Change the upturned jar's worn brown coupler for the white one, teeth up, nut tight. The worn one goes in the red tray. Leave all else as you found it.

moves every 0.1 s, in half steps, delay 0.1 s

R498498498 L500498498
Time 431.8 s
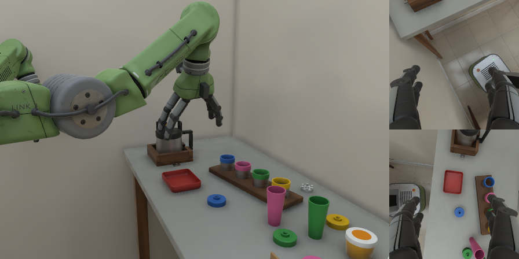C516 R495555442492594534587490549126t518426647i518574647m482574647r482426647e450529372 L385573492538592494489498401126t518574647i518426647m482426647r482574647e356540423

R498494498 L500494498
R500482496e502482500 L498480498e500484500
R500464496e502466500 L498464496e500468500
R498450496e502456502 L498450496e500454500
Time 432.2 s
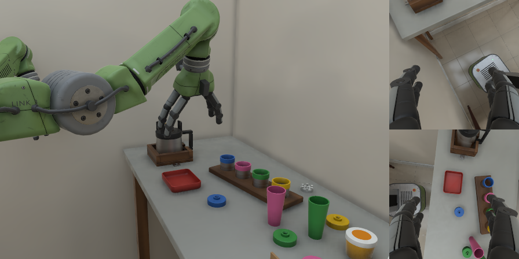C516 R495552442492594534587490549126t518426647i518574647m482574647r482426647e450525372 L385569492538592494489498401126t518574647i518426647m482426647r482574647e356537423

R498446496e502452502 L500446496e500450502
R498450498e502452502 L500450498e500452502
R500454498e502454500 L500456498e500456502
R500456498e500456500 L500456498e500458500
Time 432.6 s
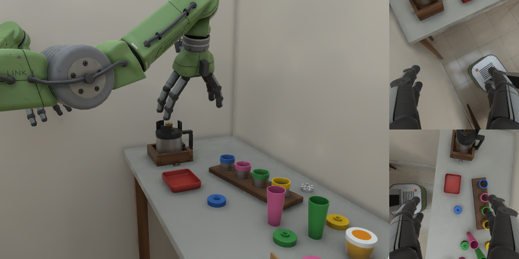C516 R495541442492594534587490549126t518426647i518574647m482574647r482426647e450515372 L385558492538592494489498401126t518574647i518426647m482426647r482574647e356526423

R500458496e500458500 L498458498e500460500
R498468496e498464498 L498468496e500468500
Re500480498 L498484496e500484500
hold
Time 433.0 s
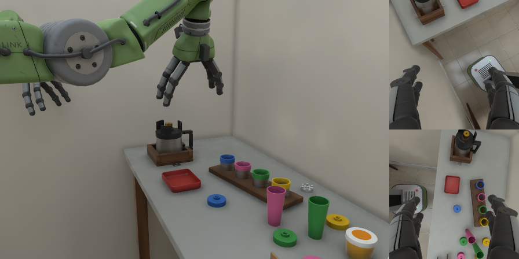C516 R495535442492594534587490549126t518426647i518574647m482574647r482426647e449508371 L385552492538592494489498401126t518574647i518426647m482426647r482574647e356519423

L500498498
R500496498
hold
R498498498500498498500t500502500i500498500m500498500r500502500 L500498498502502500500t500498500i500502500m500502500r500498500
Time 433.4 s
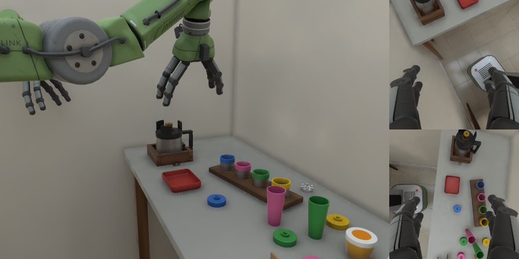C516 R495535442492594534587490549126t518426647i518574647m482574647r482426647e450508372 L385552492538592494489498401126t518574647i518426647m482426647r482574647e356519423

R496500496502484494500t500508500i500492500m500492500r500508500 L512498497506512500500t500492500i500508500m500508500r500492500
R494504494501468486500t500512500i500488500m500488500r500512500 L530500499510524500500t500488500i500512500m500512500r500488500
R494508492503448478500t500511500i500489500m500489500r500511500 L548502502516540501500t500489500i500511500m500511500r500489500
R490512495503432470500t500508499i500489499m500489499r500511499 L562502505522552501500t500492500i500511500m500511500r500489500
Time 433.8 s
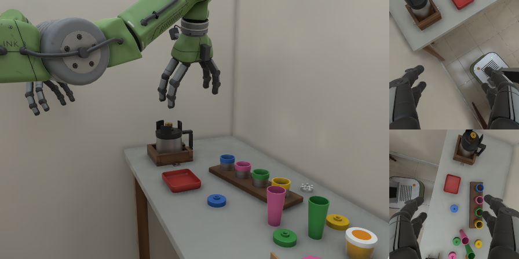C516 R494536441493594533572482567109t518438647i518562647m482562647r482438647e448509371 L391552492536593494471505404109t518563647i518437647m482437647r482563647e357522425

R490512495502422466500t500506500i500489500m500489500r500511500 L574502506528562499500t500494500i500511500m500511500r500489500e517518521
R488514493502416464500t500505500i500489500m500489500r500511500 L580502506530568499500t500495500i500511500m500511500r500489500e519508519
R488514491500414464500t500506500i500488500m500488500r500512500 L580502502530572499500t500495500i500511500m500511500r500489500e521506519
R488514491500412464500t500507500i500489500m500489500r500511500 L576504498530572501500t500493500i500511500m500511500r500489500
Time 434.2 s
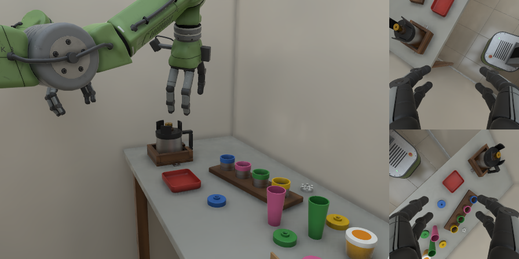C516 R492539440499595532515469594088t518445647i518549647m482549647r482451647e444510369 L408553494534594496430523432089t518555647i518450647m482450647r482550647e362524429

R488514493498412464500t500508500i500489500m500489500r500511500 L568504495530572501500t500492500i500511500m500511500r500489500
R488514493496414464500t500509500i500488500m500488500r500512500 L562502493530572501500t500491500i500512500m500512500r500488500
R488514493496414464500t500509500i500488500m500488500r500512500 L554502489530572501500t500491500i500512500m500512500r500488500
R486514493494414464500t500509500i500490500m500490500r500510500 L547502486528572501500t500491500i500512500m500512500r500488500
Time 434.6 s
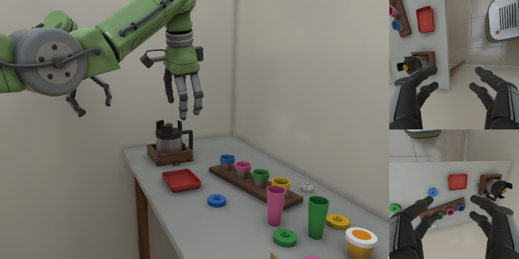C516 R490542439504595531448476582064t518456647i518536647m482536647r482464647e439512367 L422555493532595499406531484066t518545647i518463647m482463647r482537647e367528433

R486514493494412464500t500509500i500495500m500495500r500505500 L543504482528574503500t500492500i500512500m500512500r500488500
R488514491492412464500t500512500i500496500m500496500r500504500 L539504480528574503500t500490500i500505500m500505500r500495500
R488514491490414464500t500503500i500494499m500494499r500506499 L537504478526574503500t500488500i500506500m500506500r500494500
R488514493490414464500t500512497i500479494m500479494r500521494e479498487 L537502478526572505500t500488500i500504500m500504500r500496500
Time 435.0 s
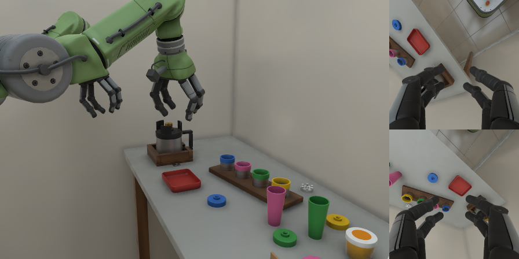C516 R487546438510595529406500533046t518467647i518529647m482529647r482471647e435514364 L431556489530595501413526541044t518533647i518473647m482473647r482527647e371532434

R488514493488414465500t500503500i500500499m500500499r500500499 L539502476526574505500t500497499i500506499m500506499r500494499
R488514493486414465500t500510498i500492498m500492498r500508498 L539504472526574505500t500487496i500522493m500522493r500478493
R488516493484414467500t500499502i500511503m500511503r500489503 L537504472524574505500t500496500i500501500m500501500r500499500
R488516493484414467500t500499501 L537504472524574507500t500489498i500512496m500512496r500488496
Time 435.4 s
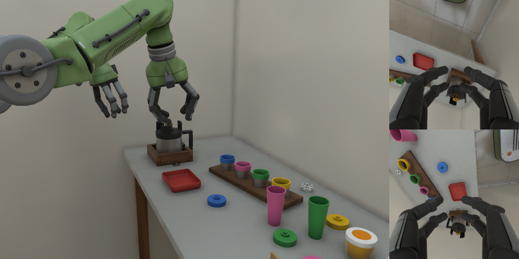C516 R485549437516595528408525469031t518474646i518521645m482521645r482479645e430514361 L439557485527596504448511585018t518521645i518487644m482487644r482513644e375535434

R488516493482414467500 L539504472524574507500t500502502i500490503m500490503r500510503
R488514493482414465500 L541504472524574507500
R488514493480414467500t500499500i500501500m500501500r500499500 L545502476522574507500
R488514493480414467500 L545504478522574509500
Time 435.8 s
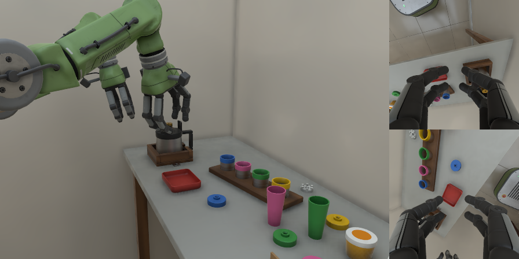C516 R483553436522594527453535419041t518471647i518529647m482529647r482471647e426516358 L448558479525597507500493600027t518522647i518479646m482479646r482521646e380536434

R488514493478414467500 L547504480522576509500
R488514493476414467500 L549504482522576509500i500499500m500499500r500501500
R488514493474416467500 L551502483520574509500
R486516493474418467500 L551502485520572509500
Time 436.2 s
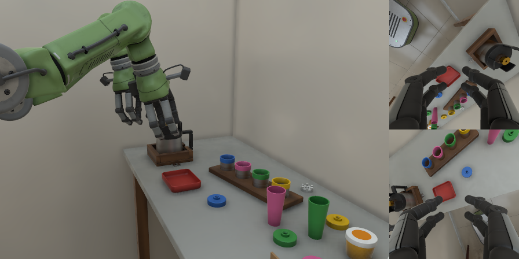C516 R481556435527593526519522404042t518471647i518529647m482529647r482471647e422516355 L459560476522597509554480582029t518523647i518477647m482477647r482523647e388537435

R488514493476424469500 L545502488518564507500
R490512493479432473500 L537502488516554507500
R492508494483446481500 L528502491512540505500
R494504496489464487500 L518500493508528504500
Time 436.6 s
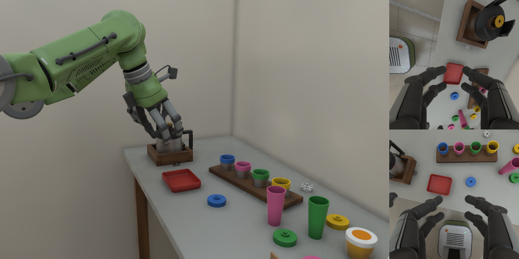C516 R479559434532591527566499425042t518471647i518529647m482529647r482471647e419517352 L468560474520597512583477551030t518523647i518477647m482477647r482523647e395536435

R496502496494482492500 L508500496504514500500
R496500498
R498500498500498500500
L498498500500500500500
